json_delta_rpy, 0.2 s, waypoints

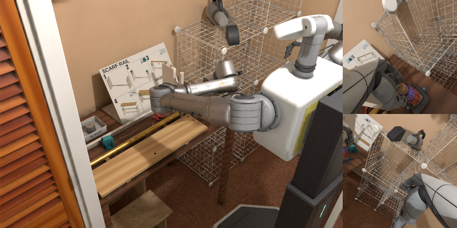R 355 -511 240, 0 0 -100, 100 0 0, 104, tips 9 -10 133, 25 112 135, 7 113 135, -11 113 131. L 533 -95 122, 0 0 -100, -98 21 0, 37, tips 14 -24 134, 25 -78 136, 6 -77 136, -11 -78 132. Base. Camera -406 933 1107, 61 -49 -63, -63 -77 -1

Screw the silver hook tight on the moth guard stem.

{"right": {"position": {"x": 0.0, "y": -0.3, "z": -0.1}, "rotation": {"roll": 0.1, "pitch": 0.0, "yaw": 0.0}}, "left": {"position": {"x": 0.3, "y": 0.0, "z": 0.1}, "rotation": {"roll": 0.2, "pitch": 0.0, "yaw": -0.2}, "thumb": {"thumb_x": -0.2, "thumb_y": 0.3, "thumb_z": 0.0}, "index": {"index_x": 0.0, "index_y": 1.0, "index_z": 0.0}, "middle": {"middle_x": 0.0, "middle_y": -0.2, "middle_z": -0.5}, "ring": {"ring_x": 0.0, "ring_y": 0.5, "ring_z": 0.0}}, "base": {"forward": -0.1, "left": -0.1, "turn_left": 0.0}}
